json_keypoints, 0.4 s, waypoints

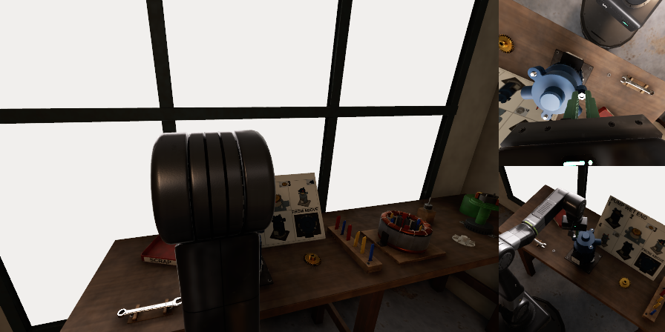R 475 -5 985, 0 0 -100, -62 79 0, 12. Base. Camera -76 -9 1350, 95 -9 -30, -10 -100 0
{"arm": {"points": [474.5, -5.3, 1104.9, 484.8, -18.0, 984.9, 465.1, 7.2, 984.8]}, "base": [0.0, 0.0, 0.000]}

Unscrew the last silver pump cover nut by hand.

{"arm": {"points": [474.5, -5.2, 1104.9, 483.8, -9.8, 985.0, 466.1, -0.6, 984.9]}, "base": [0.3, 0.3, 0.000]}
